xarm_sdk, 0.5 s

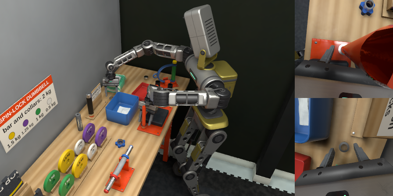R 554 -336 44, 5 25 -97, 98 -18 0, 60. L 386 -7 52, 31 36 -88, 77 -64 1, 58. Base. Camera 664 1165 1183, -19 -76 -62, -97 22 2
right.set_servo_cartesian([553.6, -336.4, 43.9, 179.9, -14.9, 79.9])
right.set_gripper_position(464)
left.set_servo_cartesian([386.5, -7.4, 52.2, 179.5, -28.0, 50.2])
left.set_gripper_position(447)
base.move(0.0, 0.0, 0.0)

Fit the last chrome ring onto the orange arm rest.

right.set_servo_cartesian([553.0, -336.5, 14.9, 180.1, -14.9, 79.4])
right.set_gripper_position(155)
left.set_servo_cartesian([325.5, 3.7, 112.5, 179.5, -28.0, 50.2])
